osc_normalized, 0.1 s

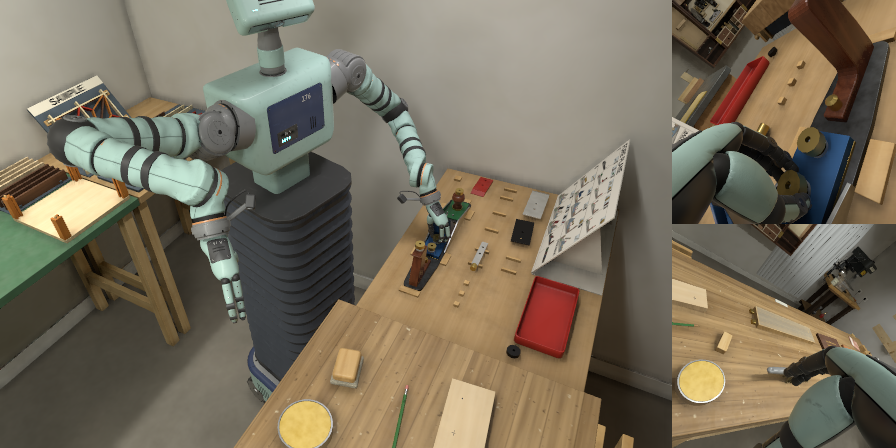R 396 -465 421, 0 0 -100, 87 -50 0, 81, tips 13 -10 103, 18 89 104, 3 90 105. L 345 277 40, 1 1 -100, -98 21 0, 18, tips 15 -23 104, 20 -54 105, 5 -55 105. Base. Camera 972 -768 1081, -55 54 -63, 72 69 -5

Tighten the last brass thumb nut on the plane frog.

[0.006, 0.000, -0.002, 0.000, 0.000, 0.000, -1.00, 0.000, 0.000, 0.000, 0.000, 0.000, 0.000, 0.000, 0.000, 0.000, 0.006, 0.008, -0.002, -0.005, 0.008, -0.092, 0.92, 0.000, 0.000, 0.000, 0.000, 0.000, 0.000, 0.000, 0.000, 0.000, 0.000, 0.000, 0.000]
